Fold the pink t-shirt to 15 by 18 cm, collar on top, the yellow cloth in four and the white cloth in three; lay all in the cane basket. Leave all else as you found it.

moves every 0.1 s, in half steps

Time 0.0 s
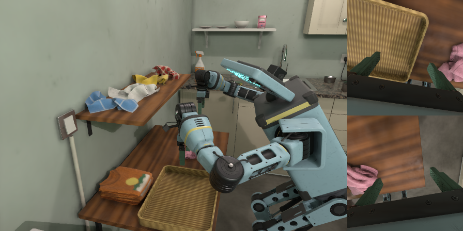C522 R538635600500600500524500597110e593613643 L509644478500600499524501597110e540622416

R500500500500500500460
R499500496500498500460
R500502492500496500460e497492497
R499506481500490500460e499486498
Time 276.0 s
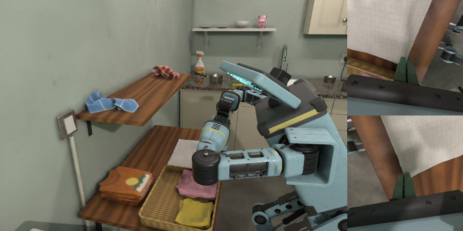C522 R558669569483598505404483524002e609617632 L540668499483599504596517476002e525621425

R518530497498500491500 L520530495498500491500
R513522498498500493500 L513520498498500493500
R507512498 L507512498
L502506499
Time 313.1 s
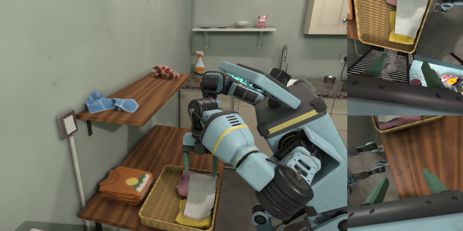C522 R537626519498600491403500525080e568592592 L519621416498600491597500475080e562597364

hold
hold
hold
hold
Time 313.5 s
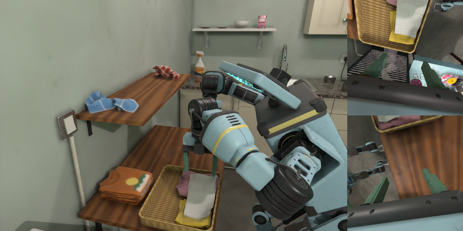C522 R537626520498600491403500525080e569592592 L519621416498600491597500475080e562597364

hold
hold
hold
hold
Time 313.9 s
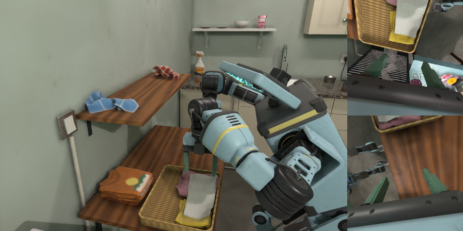C522 R537626520498600491403500525080e569592592 L519621416498600491597500475080e562597364

done
